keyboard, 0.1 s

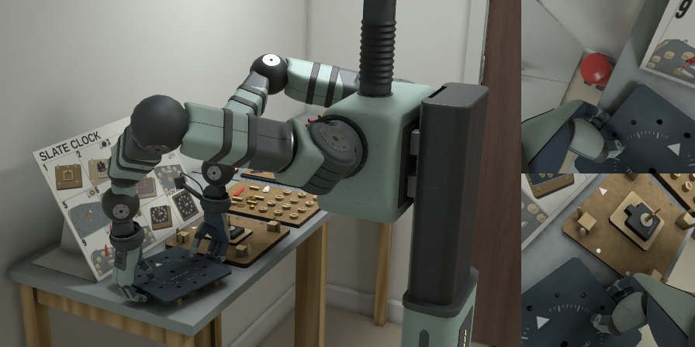R -134 711 1432, -48 71 -52, 49 70 52, 24, tips 12 21 104, 17 57 105, 3 58 105, -10 58 102. L -232 711 1327, 48 71 52, 48 -71 52, 23, tips 13 -22 105, 18 -57 105, 3 -57 105, -10 -58 102. Base. Camera 741, 0 34 94, 100 0 0

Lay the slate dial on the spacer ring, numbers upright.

R> x1 L> x1
